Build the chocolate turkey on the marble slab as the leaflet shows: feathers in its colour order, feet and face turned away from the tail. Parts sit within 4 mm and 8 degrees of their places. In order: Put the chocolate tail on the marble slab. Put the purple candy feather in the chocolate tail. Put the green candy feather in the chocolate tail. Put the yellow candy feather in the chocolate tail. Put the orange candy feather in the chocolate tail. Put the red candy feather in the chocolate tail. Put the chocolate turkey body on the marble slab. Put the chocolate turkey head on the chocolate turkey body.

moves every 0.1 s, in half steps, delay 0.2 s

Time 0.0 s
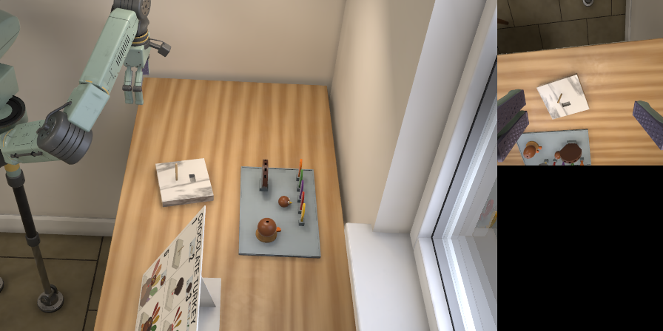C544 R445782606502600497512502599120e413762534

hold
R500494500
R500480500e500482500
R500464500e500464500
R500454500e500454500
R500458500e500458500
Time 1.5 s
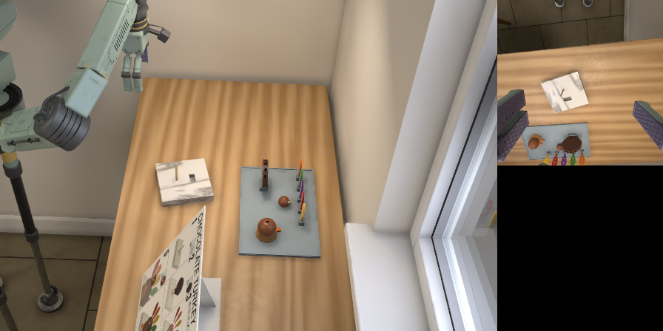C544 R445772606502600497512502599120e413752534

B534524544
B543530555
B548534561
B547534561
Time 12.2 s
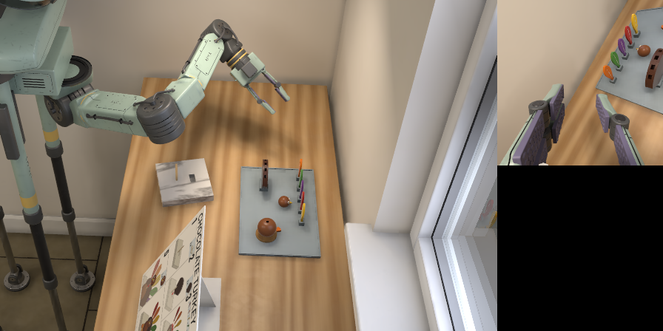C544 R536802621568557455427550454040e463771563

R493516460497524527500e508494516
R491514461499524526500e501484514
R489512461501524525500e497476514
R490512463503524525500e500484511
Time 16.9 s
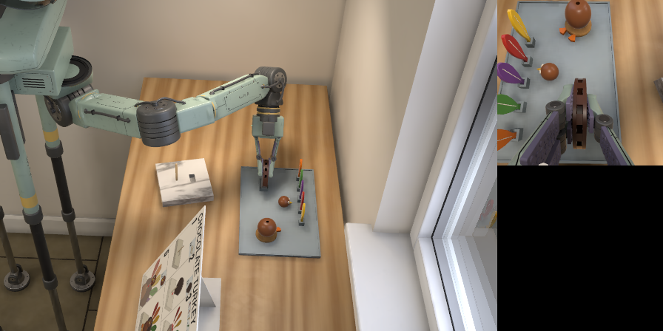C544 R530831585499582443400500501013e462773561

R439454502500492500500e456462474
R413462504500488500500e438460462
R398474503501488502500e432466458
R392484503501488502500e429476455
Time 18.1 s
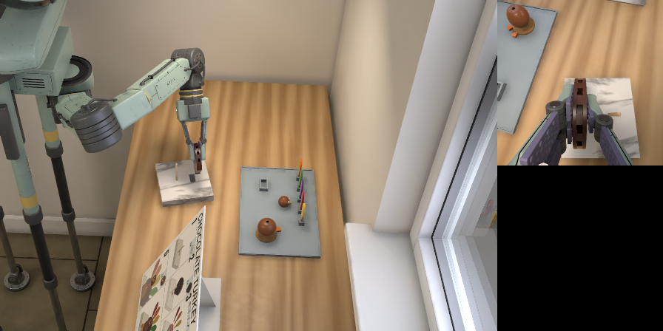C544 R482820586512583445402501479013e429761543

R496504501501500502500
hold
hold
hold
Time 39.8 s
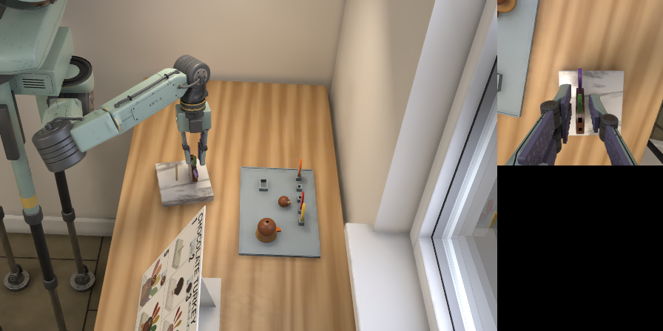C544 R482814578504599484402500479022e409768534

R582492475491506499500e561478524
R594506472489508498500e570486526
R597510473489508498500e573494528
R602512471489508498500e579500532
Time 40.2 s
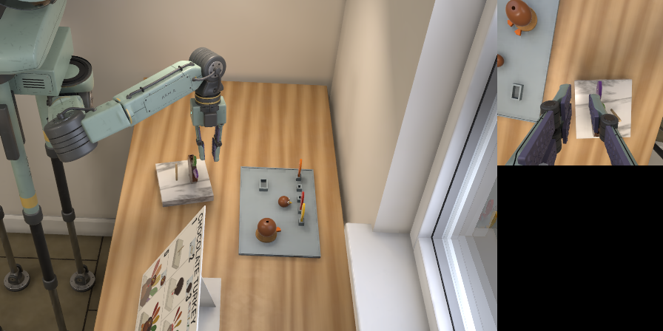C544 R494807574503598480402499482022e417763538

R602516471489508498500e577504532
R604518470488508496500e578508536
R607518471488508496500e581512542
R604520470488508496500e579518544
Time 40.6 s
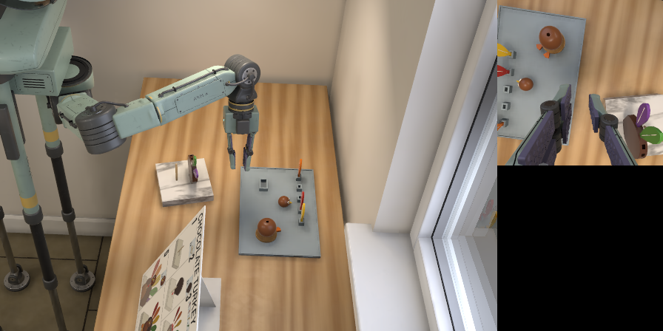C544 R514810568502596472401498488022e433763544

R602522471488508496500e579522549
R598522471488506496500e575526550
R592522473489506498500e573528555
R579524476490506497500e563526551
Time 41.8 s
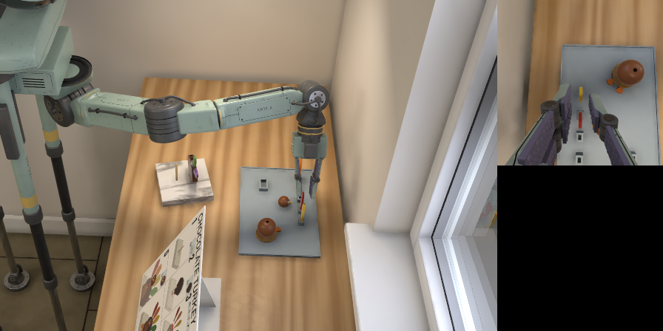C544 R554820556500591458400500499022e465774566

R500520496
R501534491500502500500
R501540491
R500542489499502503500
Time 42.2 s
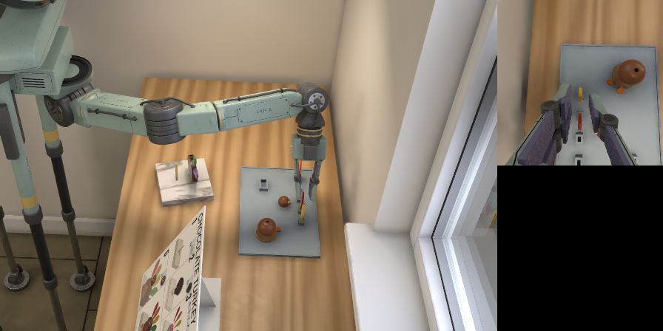C544 R554822555500591458400500499022e465775565

R499538492
R500530494
R500518496
R499508498
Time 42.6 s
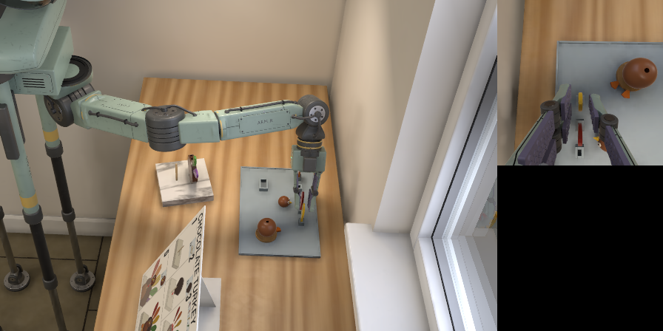C544 R554830553499591458400499501022e466779563

R500502500
hold
hold
R500500500500500500478
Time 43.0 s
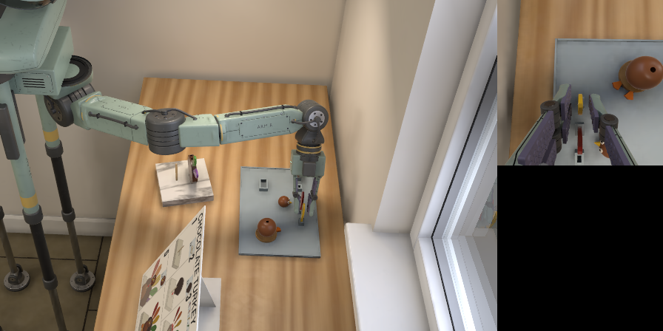C544 R554833553499591458400499501022e466780563

hold
hold
hold
hold
hold
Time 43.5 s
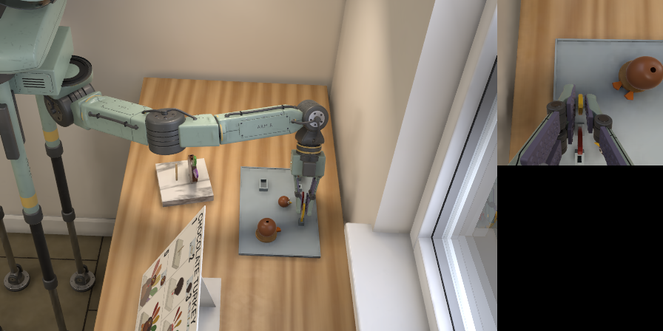C544 R554833553499591458400499501008e466780563

hold
hold
hold
hold
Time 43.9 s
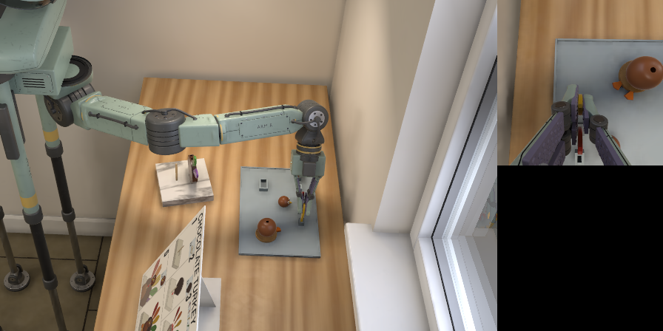C544 R554833553499591458400499501004e466780563

R500492500e497490503
R500478500e498482507
R486462508
R460454520500498500500
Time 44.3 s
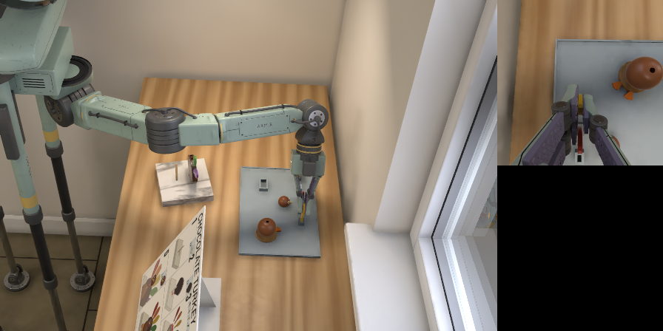C544 R554832553499591458400499501004e466780563

R436454529500494500500
R419460536502494499500e437456454
R411466541503494501500e432458458
R408470544501492502500e434462463
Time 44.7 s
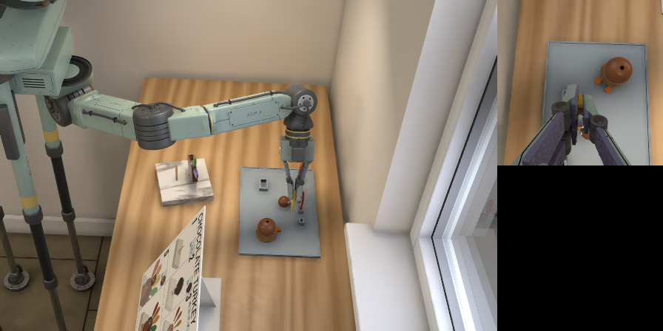C544 R545823557501590457400500498004e460773559

R406472545501492502500e436466469
R402472547501494502500e435466471
R398474548501494504500e435468476
R397476549501492504500e437476477
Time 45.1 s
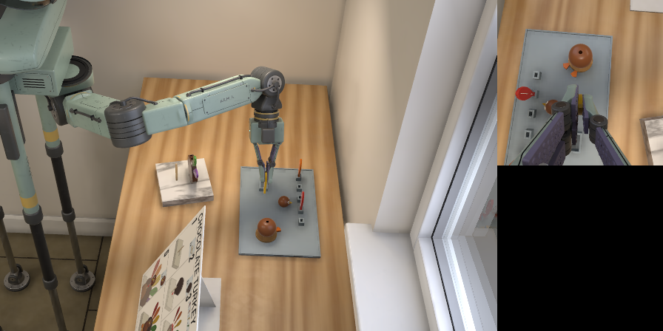C544 R526816566504590457400501492004e445765550

R400478547501492504500e450504470
R402476546501492502500e457510472
R404478546501494502500e455498479
R404482546501494502500e454486488
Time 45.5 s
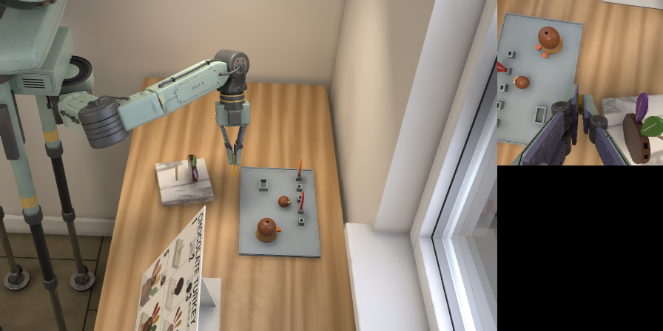C544 R505811576506590458401501486004e433761545

R411486541501494502500e461492489
R426492535501494502500e480510486
R444498526
R465506516501498504500
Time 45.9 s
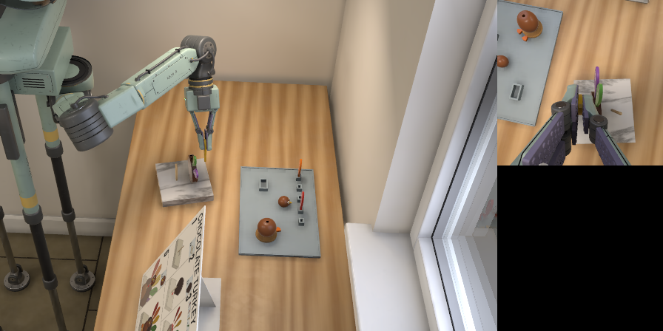C544 R486808585509590458402501481004e424759542

R482506509
hold
R499500503502500499500
R500500500
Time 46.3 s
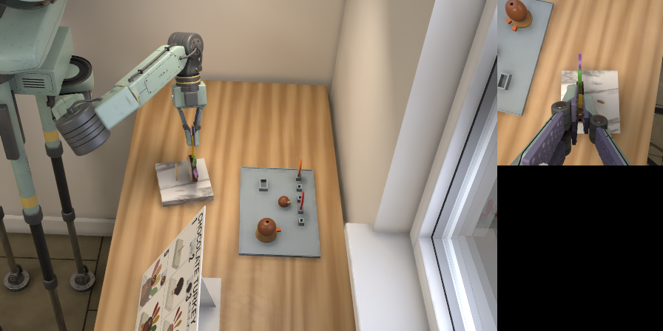C544 R480808588508591458402500479004e422761540

hold
hold
hold
R503506501499500503500
R503514501500502504500
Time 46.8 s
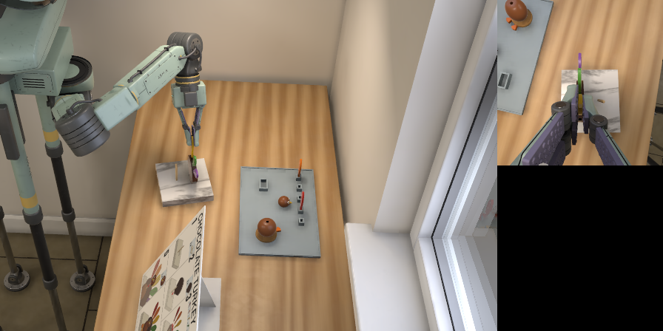C544 R480808588509591459402500479004e422761540

R501518502499502503500
R500516500
R500516500
R500518500
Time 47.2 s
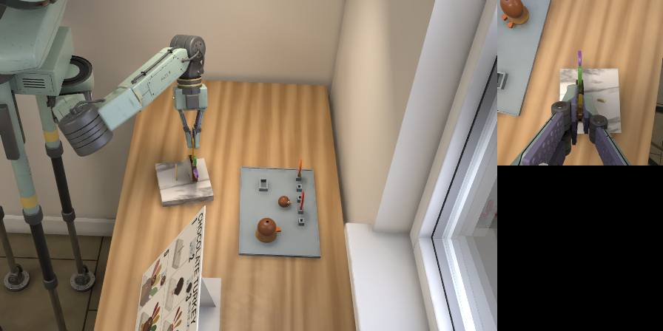C544 R480811588507591458402498480004e423762540

R500516500
R500512500
R500506500
hold
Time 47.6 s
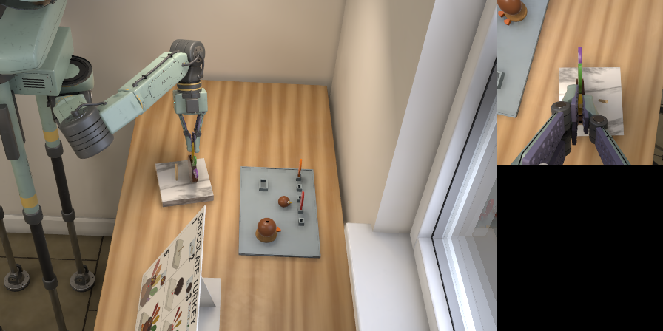C544 R480814588507591458402498480004e424763540

hold
R500502500500500500516
hold
hold
hold
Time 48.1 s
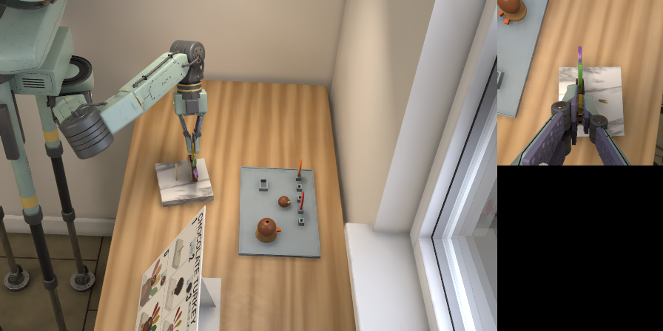C544 R480815588507591458402498480006e424763540

hold
hold
R500492500
R500478500
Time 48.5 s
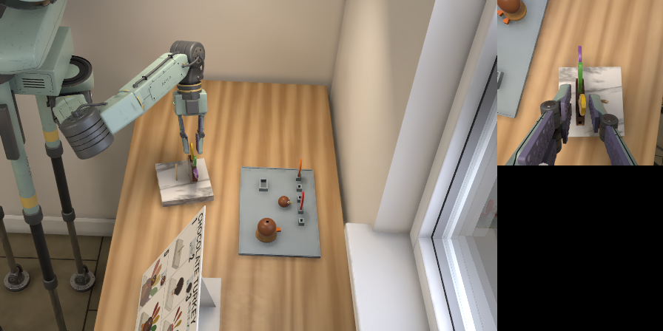C544 R480815588507591458402498480022e424763540

R505460502
R517442506503502501500
R542444509506504500500
R571464511511506500500
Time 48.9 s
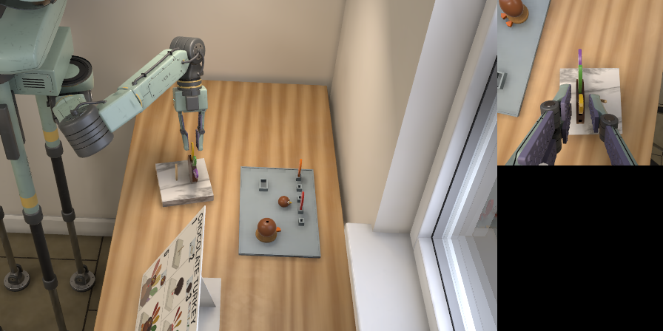C544 R480811588507591458402498480022e424762540

R594488511513508501500e558498527
R602504510513508501500e563506529
R607514510513508499500e567516530
R609522511514508499500e569524529
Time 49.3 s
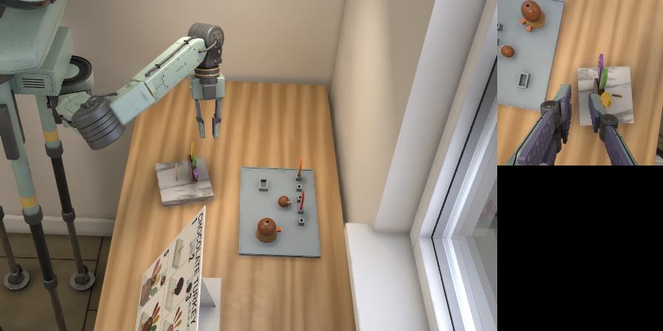C544 R493802590504593465401499484022e432760545

R611526510514508499500e570528531
R607528510514508499500e567530534
R609530511516508498500e568536538
R609530509514508499500e566536543
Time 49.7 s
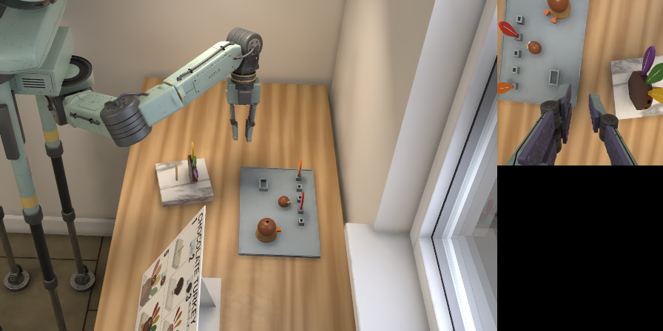C544 R515806592501597474400499490022e446764551

R606532508514508499500e564534548
R602534510514508497500e561532553
R589532508512506498500
R571530507508506499500
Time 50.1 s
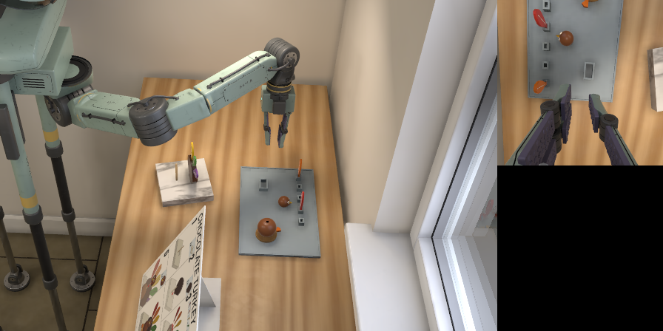C544 R537812594499599485400499497022e460771561

R555528504506504498500
R533524502503502497500
R516514502
R506506500
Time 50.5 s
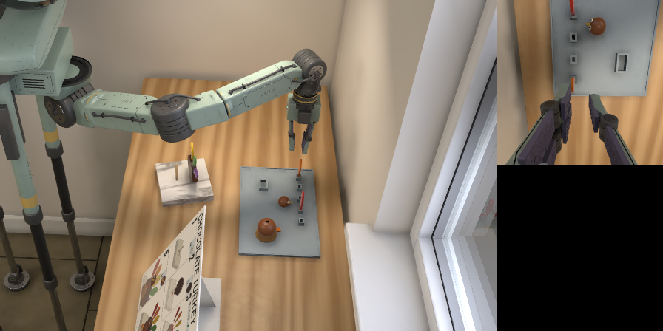C544 R553818596499600492400499501022e470777571

hold
hold
hold
hold
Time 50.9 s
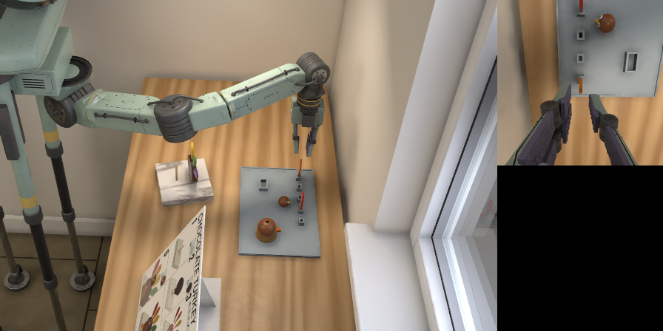C544 R555819596500600493400500501022e471778572

hold
hold
hold
R500510500
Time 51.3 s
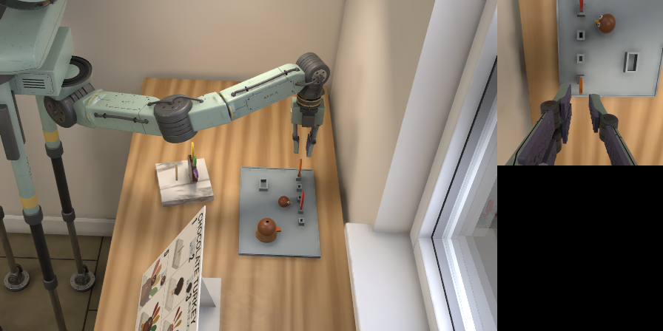C544 R555819596500600493400500501022e471778572

R500522500
R499534498502502499500
R499540498
R499544496500502500500e498512488
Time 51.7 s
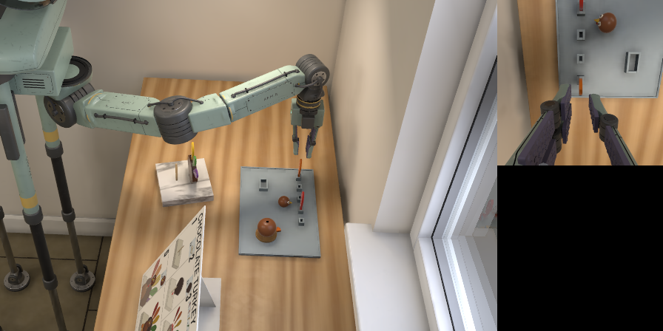C544 R555822596500600493400500501022e471779571

R501542497e496512491
R501532497
R499520498
R499510498
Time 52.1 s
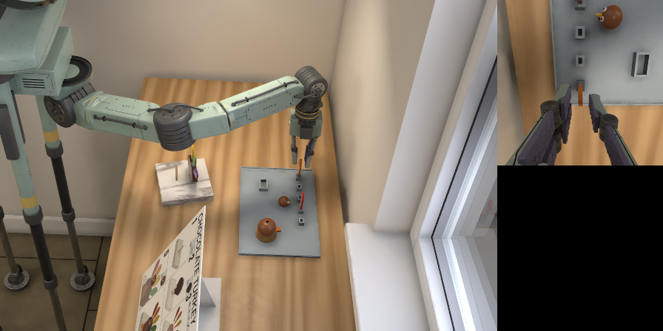C544 R555829595500600493400500502022e471782569

hold
hold
hold
R500500500500500500478
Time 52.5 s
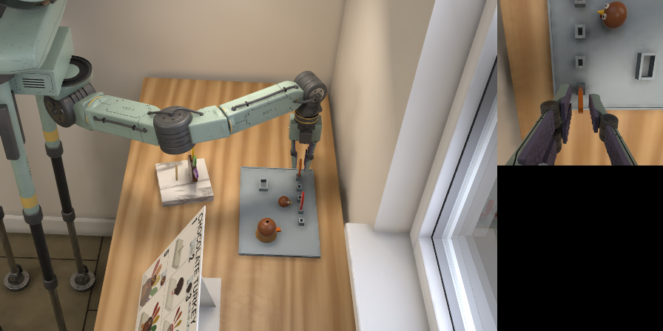C544 R555833595500600493400500503022e471784568

hold
hold
hold
hold
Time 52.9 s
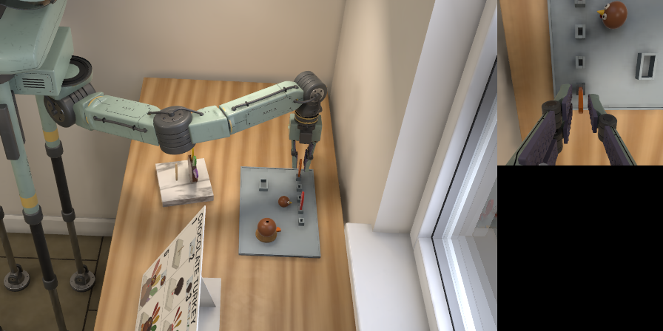C544 R555833595500600493400500503017e471784568

hold
hold
hold
R500492500
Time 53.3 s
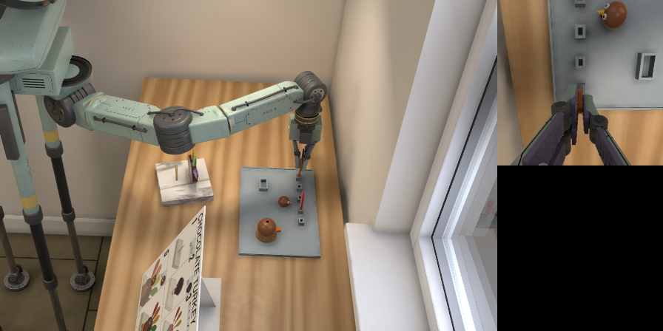C544 R555833595500600493400500503004e471784568

R500480500
R486466503497500499500
R461456504495498498500
R434454506491494499500
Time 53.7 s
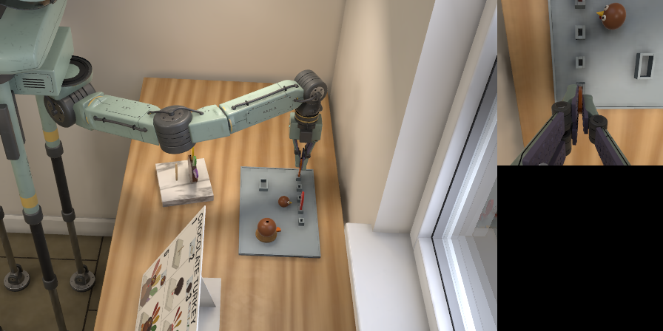C544 R555831595500600493400500503003e471783568

R417460507487492501500e454460458
R407468508486492501500e450458459
R400472509486492501500e449462462
R399476509486492501500e450466466
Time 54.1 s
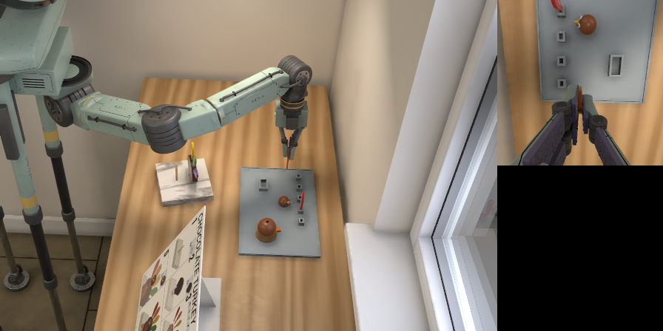C544 R543823596502599487400502499003e463777561

R397476510484492502500e450466470
R392476510484492502500e449464475
R390476510484490502500e449464479
R394478509484490502500e450464483
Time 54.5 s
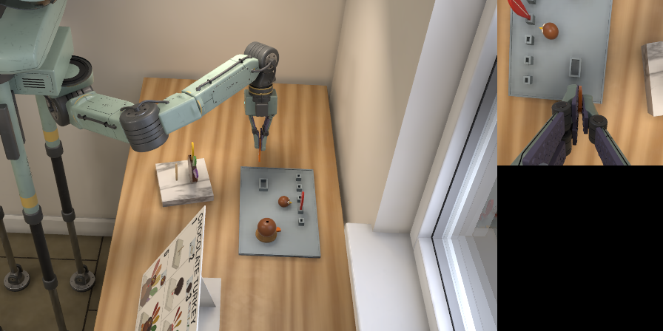C544 R525818598504597477400503494003e452769554

R394480509484492502500
R394482509484492502500
R398484507486492501500
R410488505486492501500
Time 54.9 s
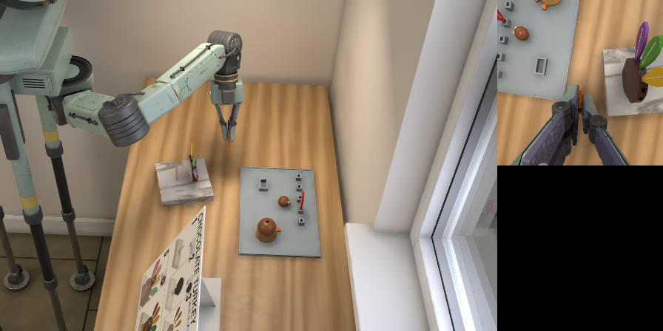C544 R501813600507593465401502486003e442762550

R426492503488494502500
R444498500492496501500e476482499
R465504499496498501500
R482506498498500501500
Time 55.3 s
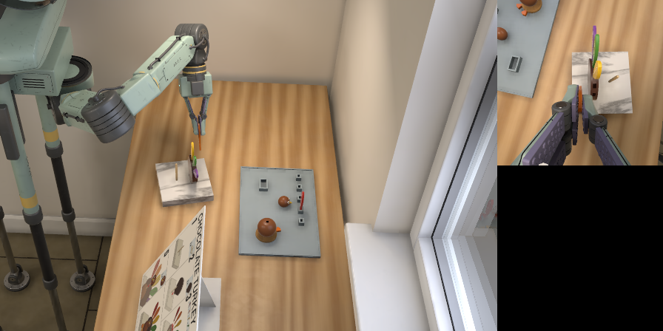C544 R482810601510589456402500480003e434758548

hold
hold
hold
R501508497500502500500
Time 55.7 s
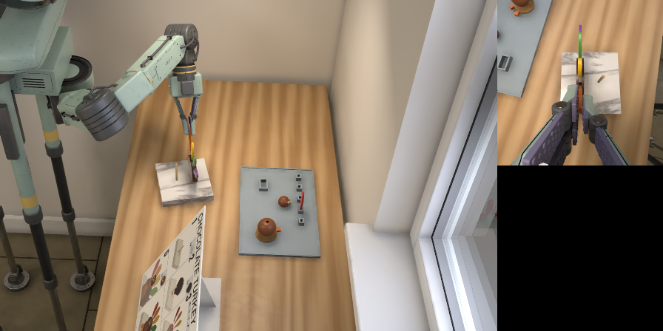C544 R477811601510588454402500479003e432756547

R502516495502504499500
R502520493
R503518490
R501518491
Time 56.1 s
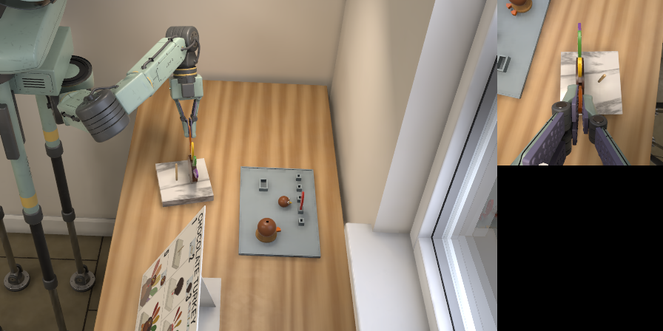C544 R477813600509588454402500481003e432757547

R501520491
R502524489
R504528488
R504528488
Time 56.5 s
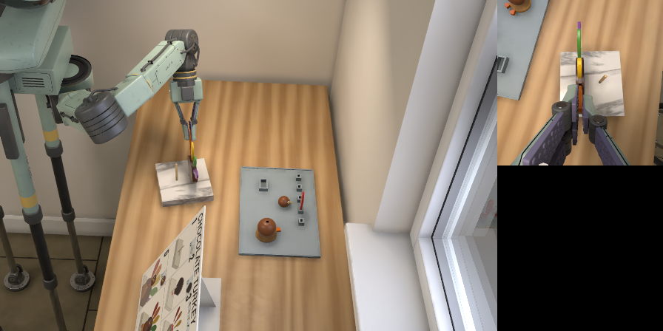C544 R477814600510588454402501481003e432758546

R503526486
hold
hold
R504520488
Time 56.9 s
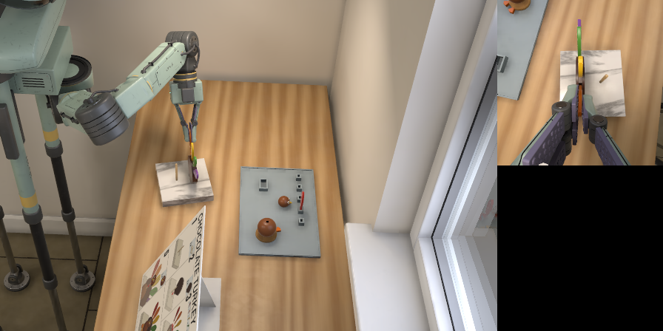C544 R477815599510589455402501480003e432759546

hold
hold
hold
hold
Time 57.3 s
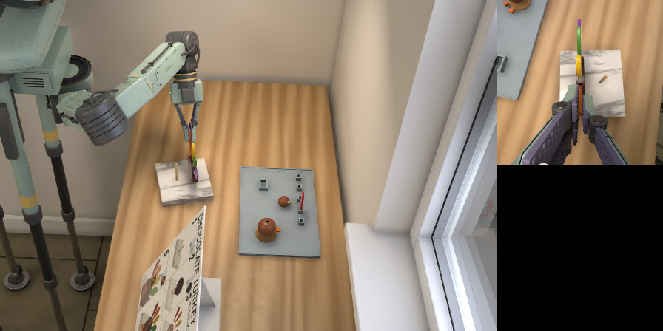C544 R477815599510589455402501481003e432759546

hold
hold
hold
hold
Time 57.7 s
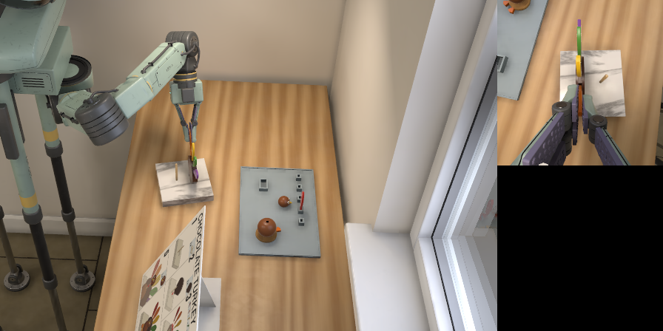C544 R477815599510589455402501481003e432759546

hold
hold
hold
R501512491
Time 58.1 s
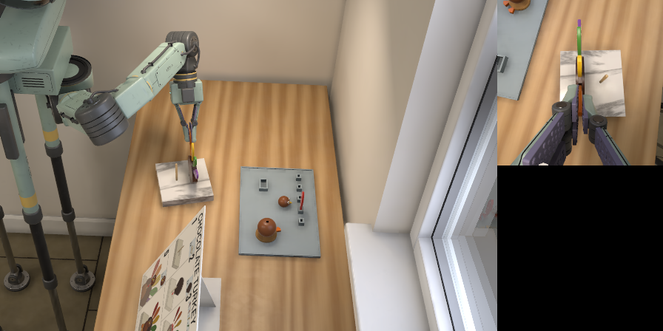C544 R477815599510589455402501481003e432759546

R500504496
R500494500
R500484504
R498480507499502498500
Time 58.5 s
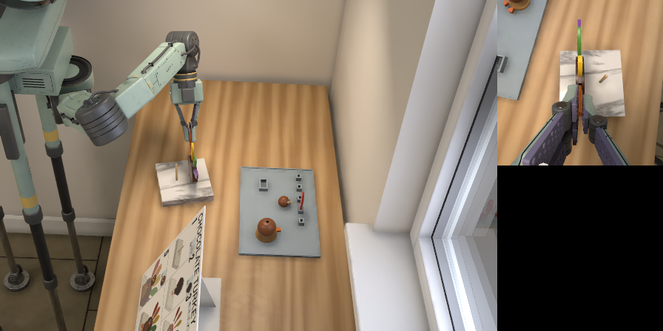C544 R477815599509589455402500481003e432759546

R498484507500504496500
hold
R500498500
hold
